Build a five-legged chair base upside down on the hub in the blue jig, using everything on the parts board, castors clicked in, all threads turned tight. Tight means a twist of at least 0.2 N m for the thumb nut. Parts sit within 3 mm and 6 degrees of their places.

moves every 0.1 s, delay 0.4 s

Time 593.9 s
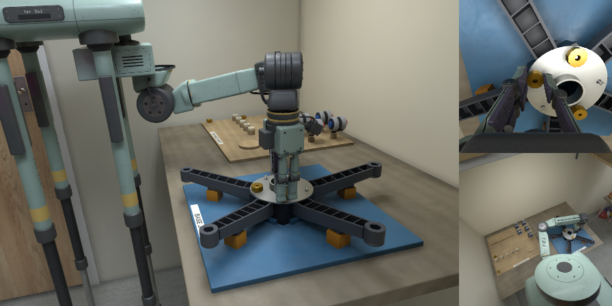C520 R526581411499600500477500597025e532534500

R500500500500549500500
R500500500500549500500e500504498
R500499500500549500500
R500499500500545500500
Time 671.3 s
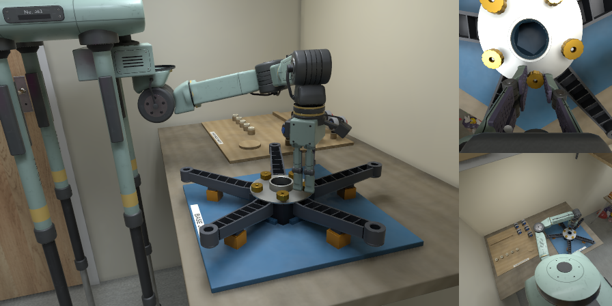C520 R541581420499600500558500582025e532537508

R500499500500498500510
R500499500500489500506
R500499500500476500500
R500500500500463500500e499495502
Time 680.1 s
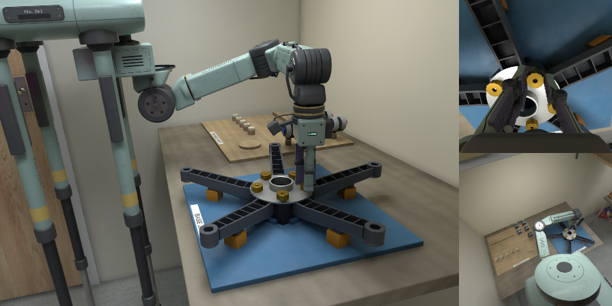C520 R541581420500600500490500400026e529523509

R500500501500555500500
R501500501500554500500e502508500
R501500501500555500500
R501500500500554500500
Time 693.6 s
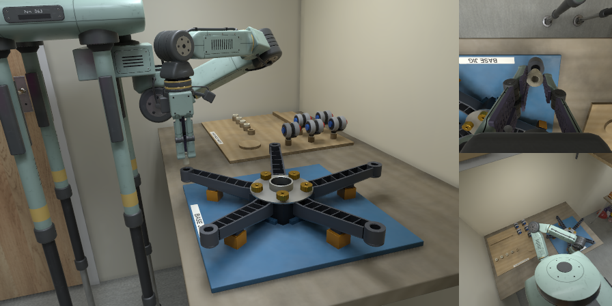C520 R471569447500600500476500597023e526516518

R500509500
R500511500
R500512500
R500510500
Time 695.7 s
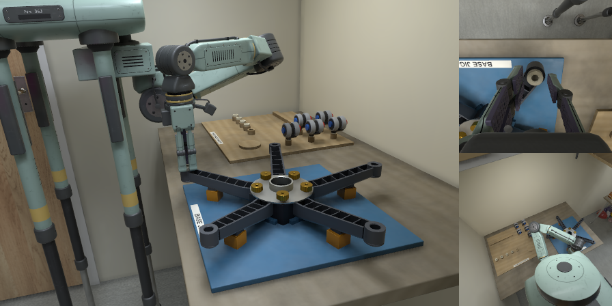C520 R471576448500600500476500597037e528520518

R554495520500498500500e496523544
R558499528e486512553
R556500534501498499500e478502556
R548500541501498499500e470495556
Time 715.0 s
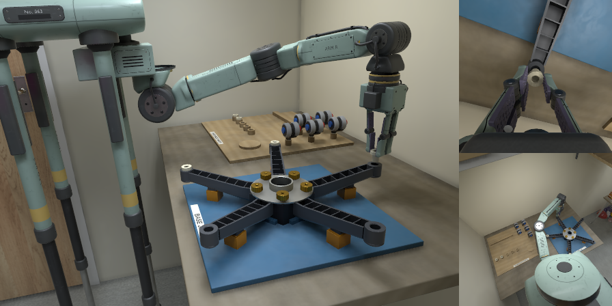C520 R587572441500600500445500583023e530525510

R500507501
R501503500
R501501500
hold
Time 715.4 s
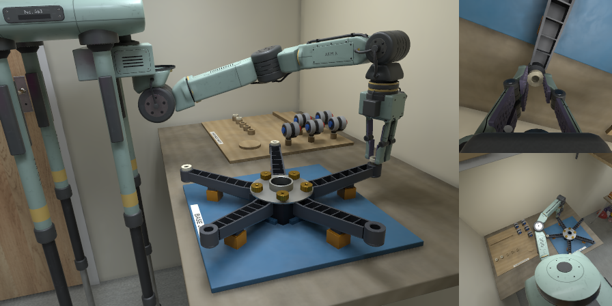C520 R587576441500600500445500583023e530527511

hold
R501500500500500500514
hold
hold
hold
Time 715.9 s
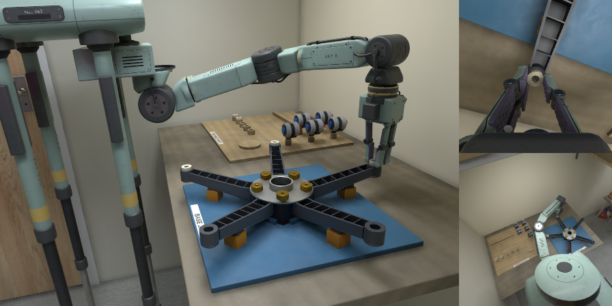C520 R587578442500600500444500583023e530527511

hold
hold
R500497500
R499494500
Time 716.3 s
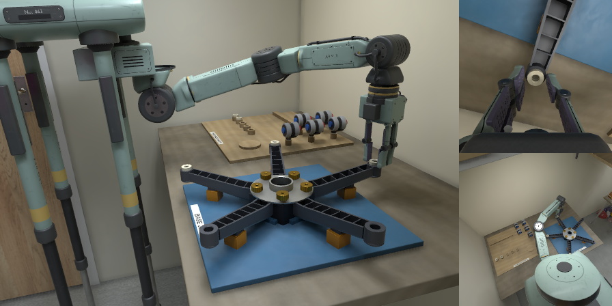C520 R588578442500600500444500583037e530527511

R498489503
R496484508
R492482519500499500500
R486484532e493487536
R480487545500499500500e489487550
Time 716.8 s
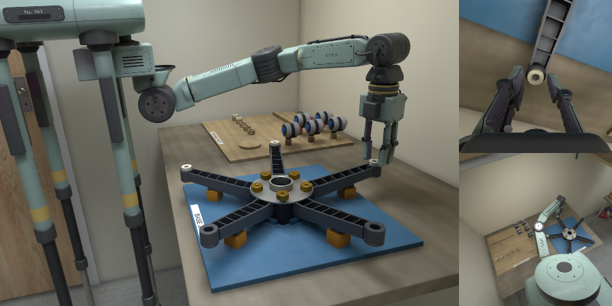C520 R587576442500600500444500583037e530527511

R475492555500498500500e484490560
R472496561500498501500e478493564
R471497563500498501500e473495562
R471497563e469497559
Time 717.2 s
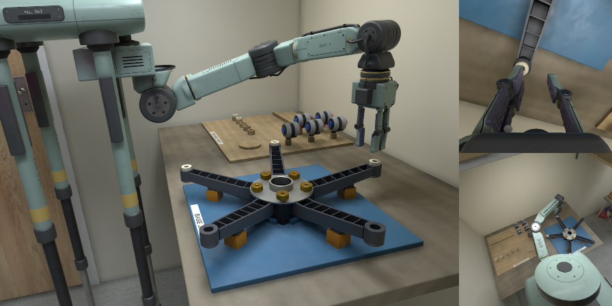C520 R584569450500600500444500583037e528522520

R472498562501498501500e466499554
R471499563e462501551
R471499563500498502500e458503548
R472499562e456505544
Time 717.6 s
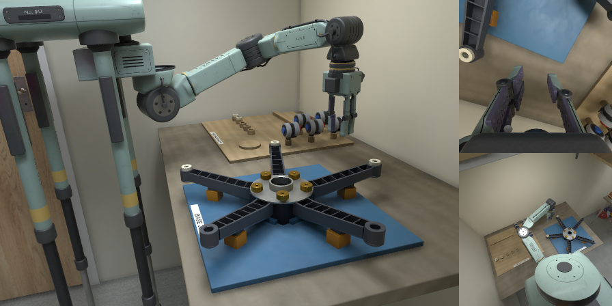C520 R572567475501600500441501581037e518519548

R471500563501498501500e452506541
R472501562e450508537
R472502562500498501500e449511533
R472503562500498501500e448512528
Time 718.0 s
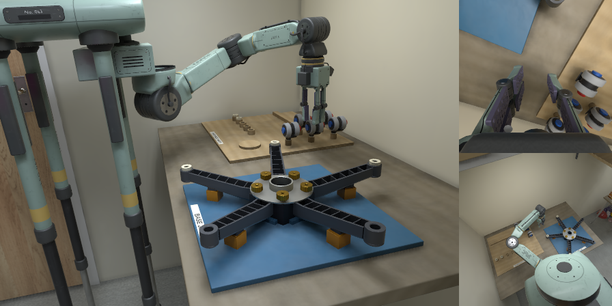C520 R559566502501600500439501579037e501519571

R471505563e447515524
R472508562501499501500e443504517
R472510562500498501500e442498511
R472511561500498501500e447506509
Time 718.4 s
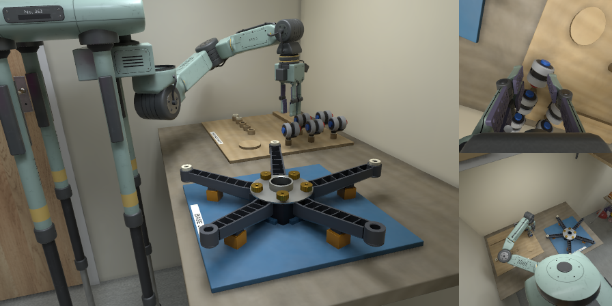C520 R546566529501600500437501578037e479523587

R472513561501498500500e453515507
R473514561501498500500e453505501
R472514561e456499497
R472513561501498500500e462505497
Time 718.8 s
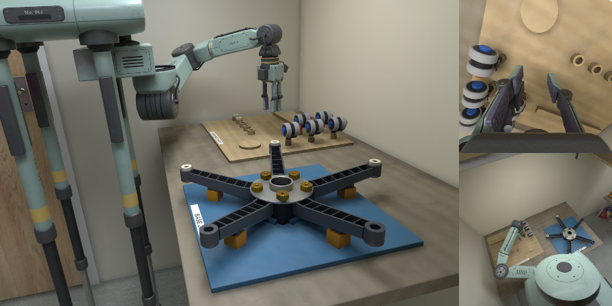C520 R534569556500600500435500576037e454526595

R472514561e468512498
R475514556500498501500e476512498
R478512549e482510498
R482509539501499500500e486507498
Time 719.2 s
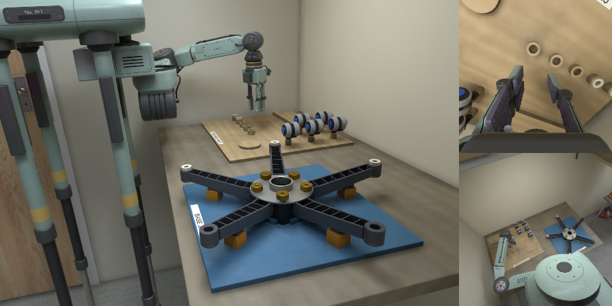C520 R521575583500600500433500575037e433529596

R488506526
R494503514
hold
hold
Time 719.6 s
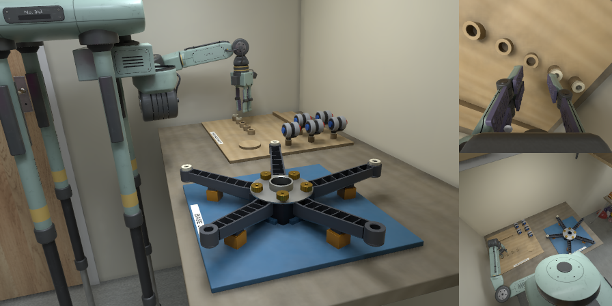C520 R510581608500600499431501573037e421534595

R501500500
hold
R500503500
R500506500500499500500
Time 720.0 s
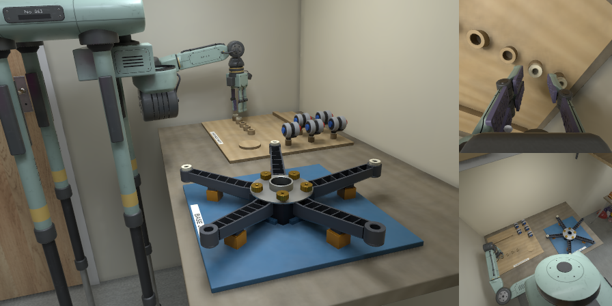C520 R506582615500600500431500573037e419536595

R500512500
R501518499
R501518499
R500512500
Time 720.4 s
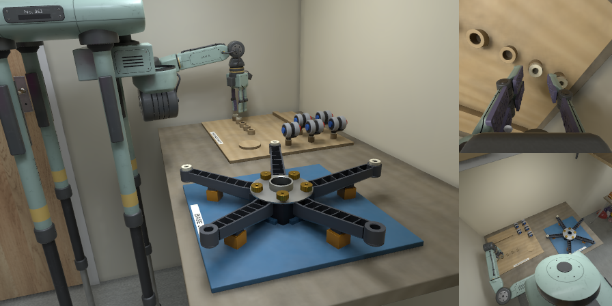C520 R506583615500600500431500572037e419536595

R499506500e500500500
R500503500
hold
hold
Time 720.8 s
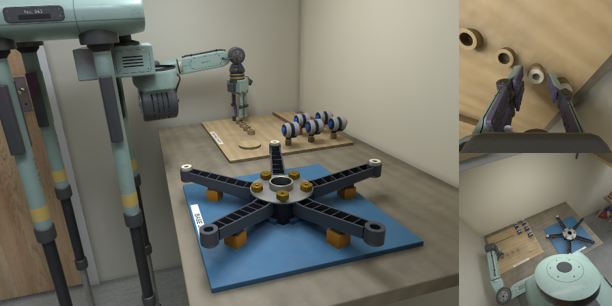C520 R507589615500600500430500572037e419540596

hold
R500499500500500500463
hold
hold
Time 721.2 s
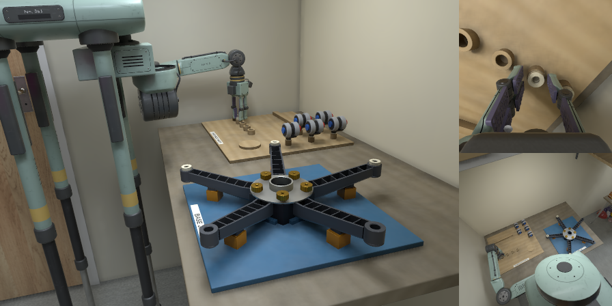C520 R507591615500600500430500572037e419540595

hold
hold
hold
hold
hold
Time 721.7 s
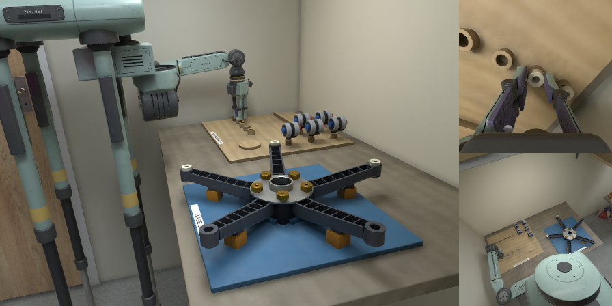C520 R507591615500600500430500572024e419540595

hold
hold
R500499500
R500496500
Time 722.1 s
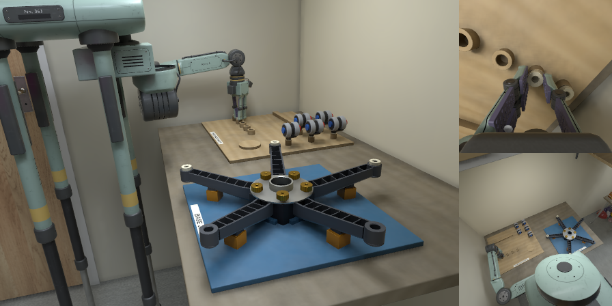C520 R507591615500600500430500572023e419540595

R500490500
R500485500
R499482495
R499480487e500488498
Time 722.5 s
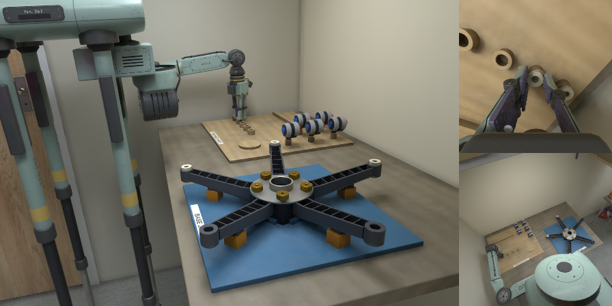C520 R506591615500600500430500572023e419540595

R498481473e496485496
R497485459e494489496
R496489447e493492496
R495491439e495490496
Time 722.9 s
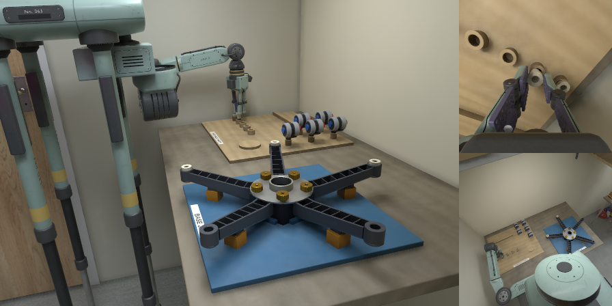C520 R506584614500600500431500572023e419537595

R495492435e499489497
R497492434e505487498
R503493435e515485500
R510493437498500501500e528483503
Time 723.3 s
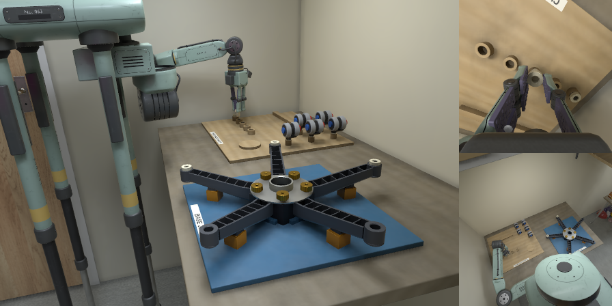C520 R505577594500600501430499572023e416532593

R518493440e540480503
R526493441e551476500
R528493439e562488501
R526493439e566498500
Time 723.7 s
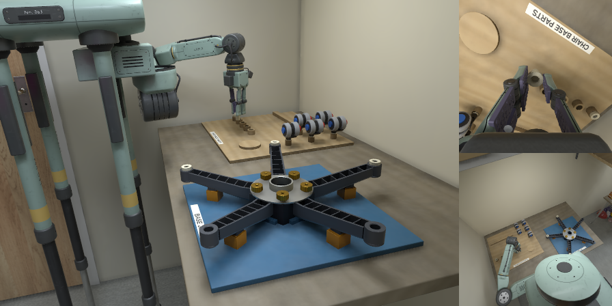C520 R505574566500600501430499572023e418526592

R522494437e570504496
R517494435e568498488
R510495434e566499482
R504495434e562496476
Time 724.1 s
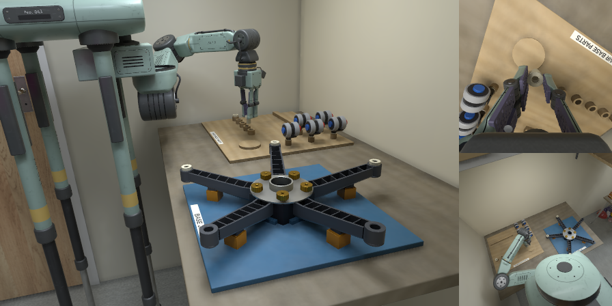C520 R516571540499600501431499572023e440517593

R498496435e560499471
R493496434e560502466
R486497435e556502461
R480498436e554504455
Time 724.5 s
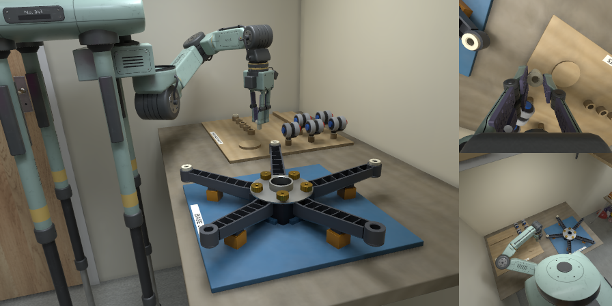C520 R522568511499600501431499572023e471517588

R475499439e546499452
R470500442e542501447
R465500443e539502442
R464500445e534503438
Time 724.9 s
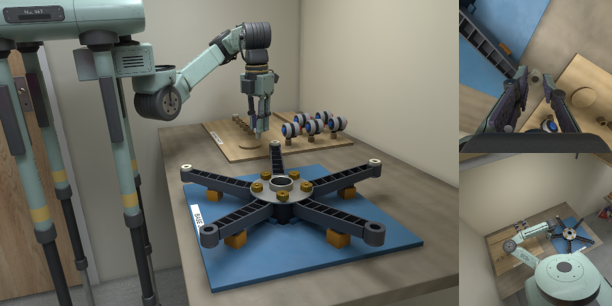C520 R518567483500600501430499572023e496516573

R467500444e528501434
R473501442e523505429
R481502439e515503429
R488502436e509505430
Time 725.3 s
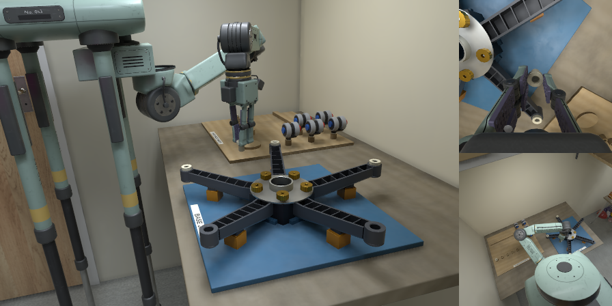C520 R504567458500600501431500572023e516515549

R492501434e504511429
R494502433e497509432
R496503433e490503437
R496503433e485502440
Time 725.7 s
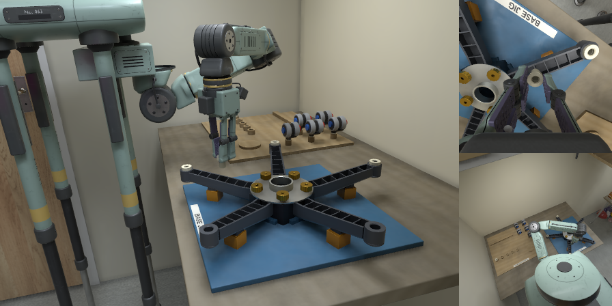C520 R494567432499600501431499572023e526516519

R497503438e482503446
R497503444e480503452
R498502456
R500502471
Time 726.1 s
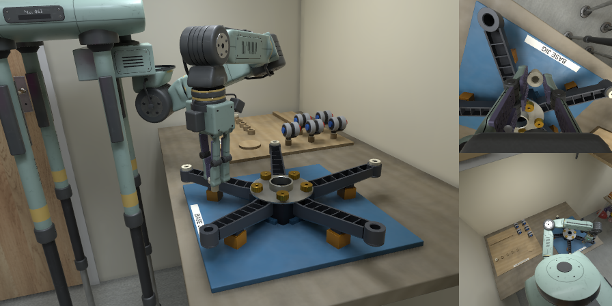C520 R491568402499600501431498572023e525519488

R502501484499500499500
R502501494
hold
R501500500
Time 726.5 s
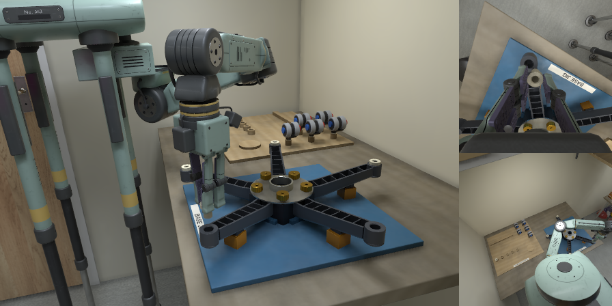C520 R489569380499600501431499572023e517520467

hold
hold
R500501500
R500503501
R500506501
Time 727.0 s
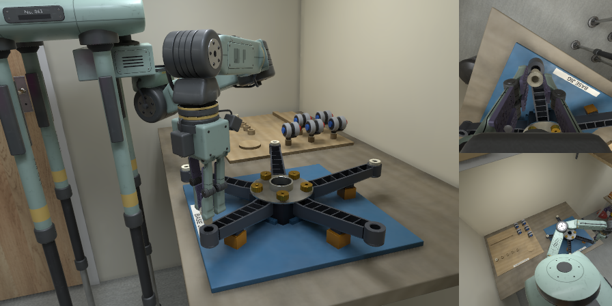C520 R489569378500600500431500572023e515521463

R500508500
R500509500
R500509500
R500510500
R500512500
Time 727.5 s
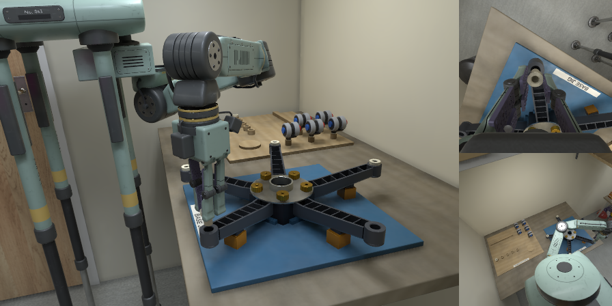C520 R489570378500600500431500572023e516522464

R500510500
R500507500e501500502
hold
R500501500
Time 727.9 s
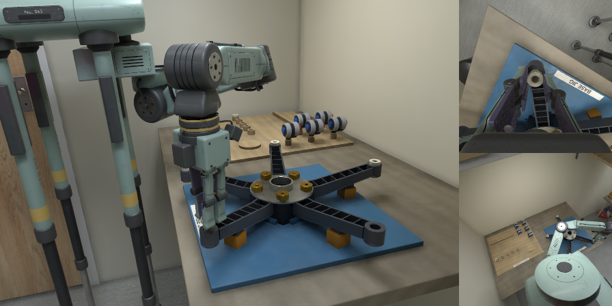C520 R489574378500600500431500572023e517524463

hold
hold
R500501500500500500540
hold
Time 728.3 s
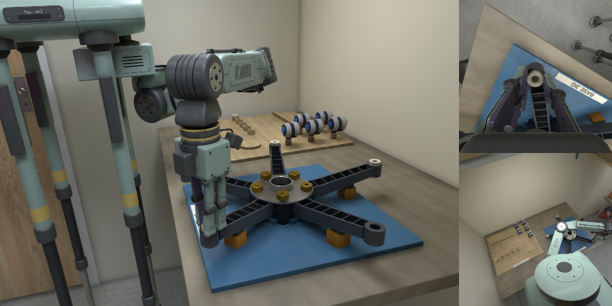C520 R489578378500600500430500572023e517525464

hold
hold
hold
hold
hold
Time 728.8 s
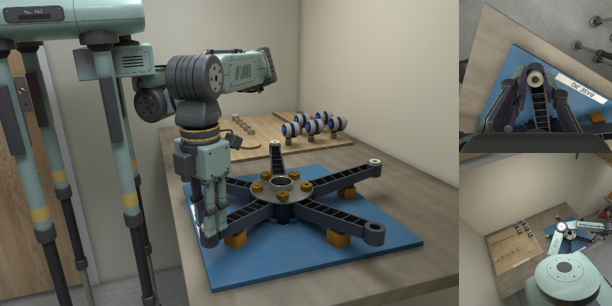C520 R489578378500600500430500572031e517525464

hold
R500498500
R500494500
R501489502
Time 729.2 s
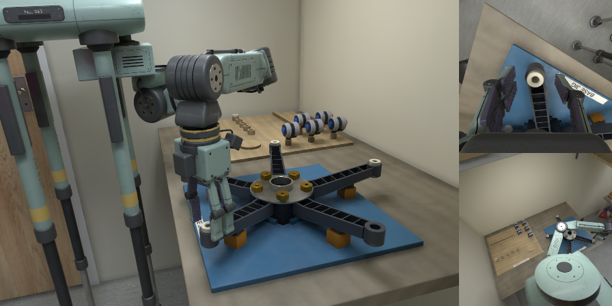C520 R489578378500600500430500572063e517525464

R503484507500501500500
R507482517500502500500
R512483529500503500500e511489528
R517488540500503500500
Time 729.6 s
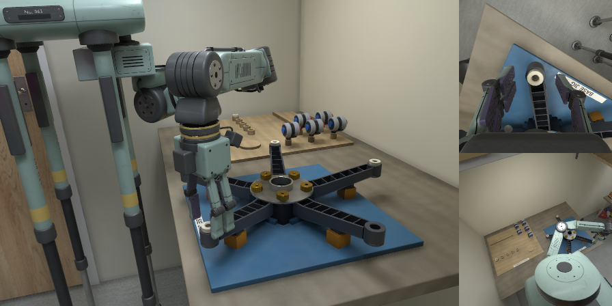C520 R489576378500600500431500572063e517524464

R521492551501504500500
R523495556501506501500e518499555
R524496558501506501500
R524497558501505501500
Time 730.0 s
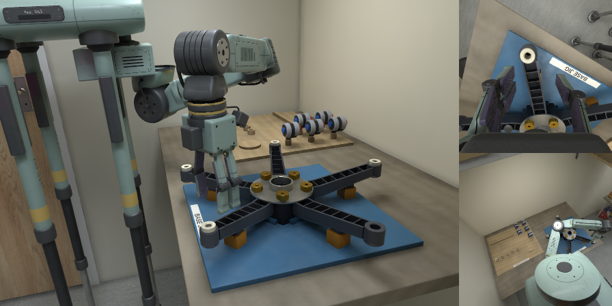C520 R493569388500600499433501574063e519521471

R524498559501505500500e508508560
R524498559501506500500e503508560
R525498560502506500500e499510560
R524499557502505501500e493506558
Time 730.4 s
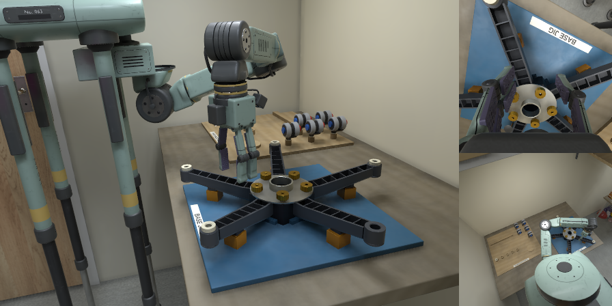C520 R503566413500600499439500579063e527520495

R524500558501505501500e484497562
R524500559501506500500e481501561
R524501559501506500500e475498558
R524502558501505501500e471498554
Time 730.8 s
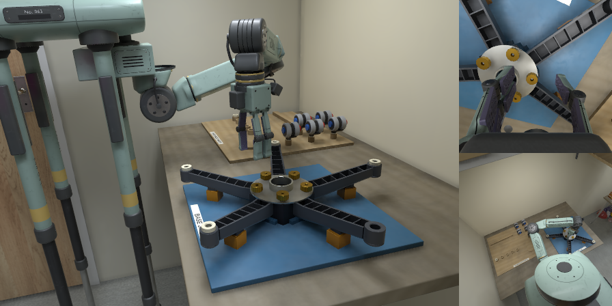C520 R513566438500600500446500584063e529524522

R524503559501505501500e466496551
R525503559501506500500e466501546
R525504558501506500500e466502540
R524505558501505500500e465501536
